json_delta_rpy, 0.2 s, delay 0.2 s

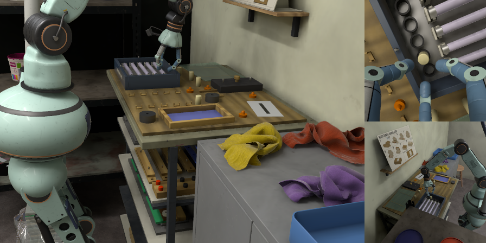R 421 194 93, -22 10 -97, 79 61 -11, 36, tips 0 -27 147, 23 13 147, -22 13 147. Base. Camera -3 -1356 495, 29 88 -37, 95 -30 3

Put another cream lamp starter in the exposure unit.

{"arm": {"position": {"x": 39.0, "y": -9.0, "z": -2.9}, "rotation": {"roll": -1.7, "pitch": -3.5, "yaw": -0.9}, "grip": 0.25}}
